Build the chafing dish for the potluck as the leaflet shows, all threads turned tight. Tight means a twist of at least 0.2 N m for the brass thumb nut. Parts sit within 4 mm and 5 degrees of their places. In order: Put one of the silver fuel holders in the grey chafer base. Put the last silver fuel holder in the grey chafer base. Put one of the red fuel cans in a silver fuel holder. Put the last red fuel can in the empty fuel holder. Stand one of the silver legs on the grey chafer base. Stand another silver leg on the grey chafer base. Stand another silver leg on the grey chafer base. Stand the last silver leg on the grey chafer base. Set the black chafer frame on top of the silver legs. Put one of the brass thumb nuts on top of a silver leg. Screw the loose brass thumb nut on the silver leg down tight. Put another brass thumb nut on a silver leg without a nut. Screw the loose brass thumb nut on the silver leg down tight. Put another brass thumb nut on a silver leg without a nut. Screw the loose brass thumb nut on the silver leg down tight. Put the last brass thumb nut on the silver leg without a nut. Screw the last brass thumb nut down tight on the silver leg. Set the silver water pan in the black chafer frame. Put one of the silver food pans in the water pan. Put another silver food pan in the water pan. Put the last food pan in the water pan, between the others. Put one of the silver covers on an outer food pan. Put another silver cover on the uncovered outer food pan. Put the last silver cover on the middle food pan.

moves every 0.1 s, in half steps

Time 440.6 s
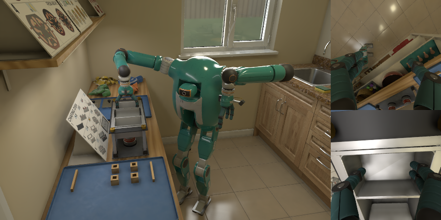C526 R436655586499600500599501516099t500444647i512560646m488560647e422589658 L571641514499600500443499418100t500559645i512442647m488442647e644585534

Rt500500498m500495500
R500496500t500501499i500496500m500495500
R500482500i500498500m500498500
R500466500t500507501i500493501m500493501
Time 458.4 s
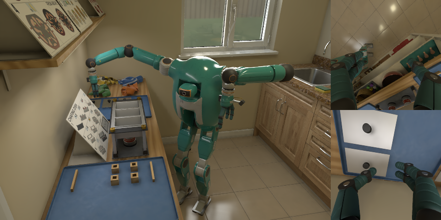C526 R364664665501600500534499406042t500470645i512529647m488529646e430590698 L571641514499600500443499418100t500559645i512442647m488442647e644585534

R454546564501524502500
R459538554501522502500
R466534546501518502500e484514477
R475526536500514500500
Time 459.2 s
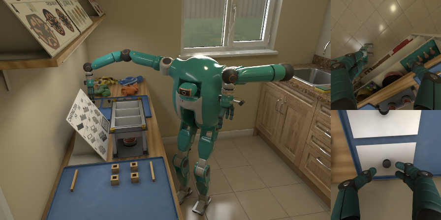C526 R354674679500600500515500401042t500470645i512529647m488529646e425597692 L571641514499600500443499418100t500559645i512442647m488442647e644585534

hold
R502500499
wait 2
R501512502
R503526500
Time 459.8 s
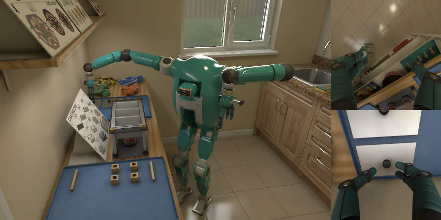C526 R354675679500600500515500401042t500470645i512529647m488529646e425597692 L571641514499600500443499418100t500559645i512442647m488442647e644585534

R502532499
R500532500
R500526500
R500518500
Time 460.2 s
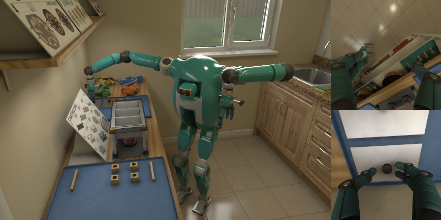C526 R354682679500600500515500401042t500470645i512529647m488529646e424599691 L571641514499600500443499418100t500559645i512442647m488442647e644585534

R500510500
hold
hold
hold
Rt500508500i500491500m500492500
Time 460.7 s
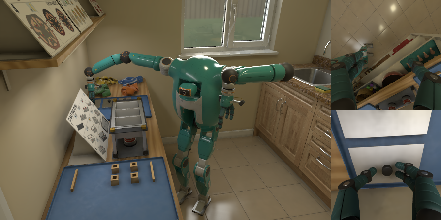C526 R354683679500600500515500401042t500470645i512529647m488529646e424600690 L571641514499600500443499418100t500559645i512442647m488442647e644585534

Rt500511500i500487500m500488500
Rt500512500i500487500m500488500
Rt500506500i500496499m500495500
Rt500505499i500496499m500496499
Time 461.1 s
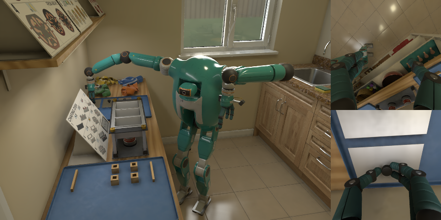C526 R354683679500600500515500401019t500482645i512517647m488518647e424600690 L571641514499600500443499418100t500559645i512442647m488442647e644585534

Rt500510496i500491497m500492497
Rt500516493i500486495m500487495
hold
R500490500t500515494
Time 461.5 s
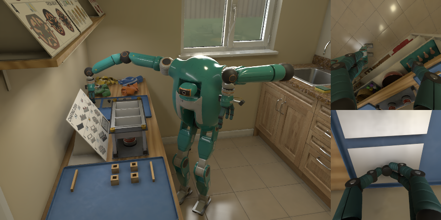C526 R354683679500600500515500401013t500484644i512514646m488516646e424600690 L571641514499600500443499418100t500559645i512442647m488442647e644585534

R502474499t500514494m500489496
R505456491500496500500
R513440479502492499500
R525434461500488500500
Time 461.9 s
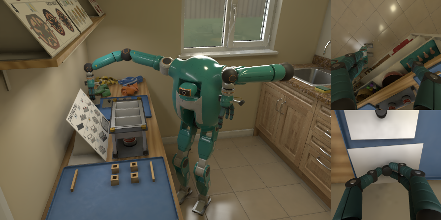C526 R356673676500600501519501402013t500485644i512514646m488516646e426596693 L571641514499600500443499418100t500559645i512442647m488442647e644585534

R537436441499482498500
R544442428499478498500
R547444422500478500500
R547444422502478499500
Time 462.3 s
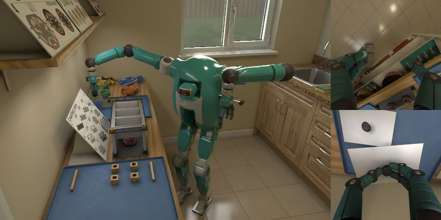C526 R366660660499600500535500406013t500485644i512514646m488516646e429589698 L571641514499600500443499418100t500559645i512442647m488442647e644585534

R547442422502476499500
R546444421499476498500
R546444424499478498500
R547446422499478498500
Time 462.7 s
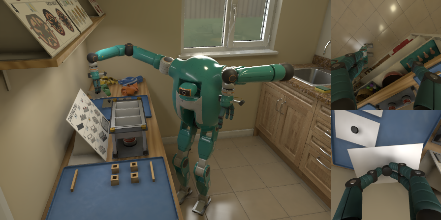C526 R376648644500600500550500414013t500485644i512514646m488516646e430587696 L571641514499600500443499418100t500559645i512442647m488442647e644585534

R549446421500476500500
R547448422500476500500
R548450419499476498500
R549454418500476497500
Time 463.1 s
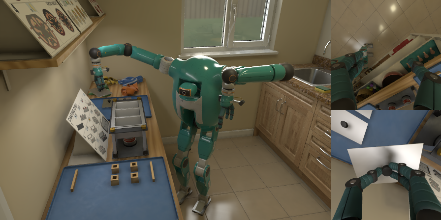C526 R386636626500600500565500424013t500485644i512514646m488516646e427586690 L571641514499600500443499418100t500559645i512442647m488442647e644585534

R551456417502476499500
R551460414500474500500e488486448
R551464414500474500500
R553470413500474500500
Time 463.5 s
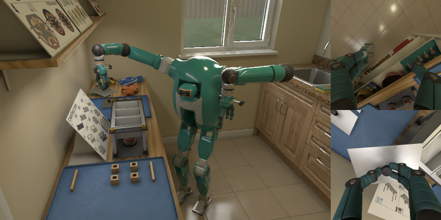C526 R398628607500600501579501438013t500485644i512514646m488516646e424584678 L571641514500600500443500418100t500559645i512442647m488442647e644585534

R553472413499474498500
R553480413499474498500
R554484412500474500500
R555488409500472500500
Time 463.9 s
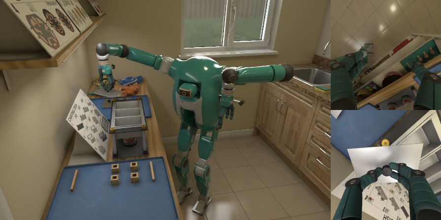C526 R409624588500600501589500455013t500485644i512514646m488516646e423582662 L571641514499600500443499418100t500559645i512442647m488442647e644585534

R555494409500472500500
R555500409500474500500e514492419
R556504410497474500500
R556508410497474500500
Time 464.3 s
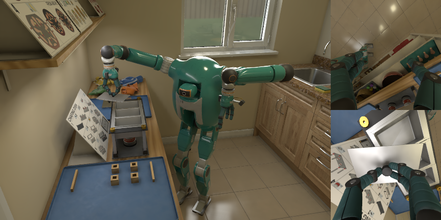C526 R422624568500600500597500474013t500485644i512514646m488516646e426581644 L571641514500600500443500418100t500559645i512442647m488442647e644585534

R553510410500472500500
R553512410500472500500
R554514412498474501500
R554514412498474501500
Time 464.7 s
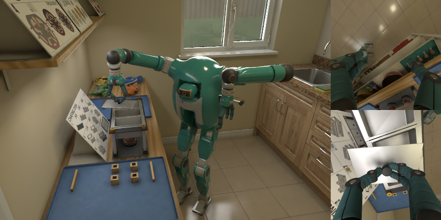C526 R433627549500600500600500494013t500485644i512514646m488516646e433583624 L571641514500600500443499418100t500559645i512442647m488442647e644585534

R553514413498474501500
R551514417498476501500
R543514426500478500500
R536520440500482500500
